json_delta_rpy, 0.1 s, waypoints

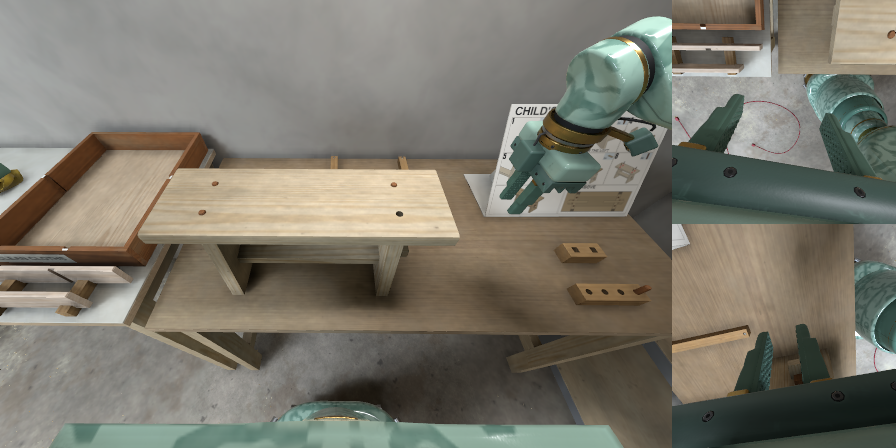R 459 -313 1008, 1 0 -100, -100 1 -1, 25. L 368 404 1161, 1 0 -100, -22 -97 0, 77. Base. Head 0 52. Camera 156 0 1327, 62 0 -79, 0 -100 0

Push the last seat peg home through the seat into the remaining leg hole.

{"right": {"position": {"x": -10.9, "y": -51.1, "z": -14.1}, "rotation": {"roll": -0.6, "pitch": 0.5, "yaw": 0.0}, "grip": 0.24}, "left": {"position": {"x": 0.0, "y": -0.5, "z": 0.0}, "rotation": {"roll": 0.2, "pitch": 0.2, "yaw": 0.0}}, "base": {"forward": 0.1, "left": 0.5, "turn_left": 0.0}, "head": {"pan": 0.7, "tilt": 0.0}}
